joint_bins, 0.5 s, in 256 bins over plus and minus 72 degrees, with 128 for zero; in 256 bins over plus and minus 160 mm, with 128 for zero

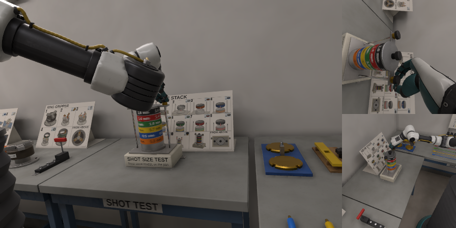R joints 10 60 102 46 -61 -26, 507 -538 276, 26 -49 -83, 89 46 0, 22, tips 13 27 124, 24 65 125, 6 64 125, -9 41 57, -22 41 52. Torso joints 446. Base. Camera -421 -513 367, 98 -5 -17, -7 -99 -11

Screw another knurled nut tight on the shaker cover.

162 79 104 41 87 163 20 130 128 128 128 128 128 128 128 128 127 129 127 128 129 127 128 128 128 128
